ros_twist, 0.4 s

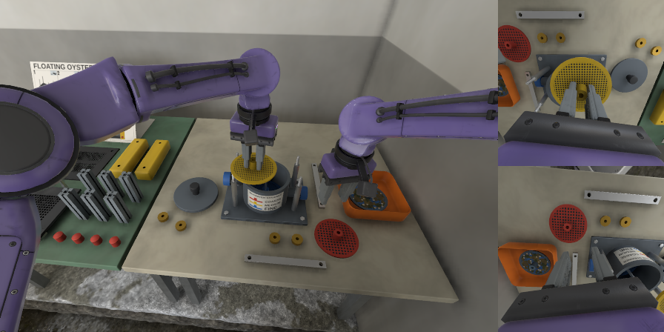R 479 -196 144, 4 1 -100, -17 99 0, 40. L 542 -6 195, -1 0 -100, 26 97 0, 20. Base. Camera 133 1 556, 74 1 -68, 1 -100 0

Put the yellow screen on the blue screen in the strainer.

right_twist: {linear: {x: -0.039, y: -0.054, z: -0.165}, angular: {x: -0.02, y: 0.07, z: 0.16}}
right_gripper: {position: 0.040}
left_twist: {linear: {x: 0.064, y: -0.057, z: -0.103}, angular: {x: 0.00, y: 0.00, z: 0.00}}
left_gripper: {position: 0.000}
cmd_vel: {linear: {x: 0.000, y: 0.000}, angular: {z: 0.000}}
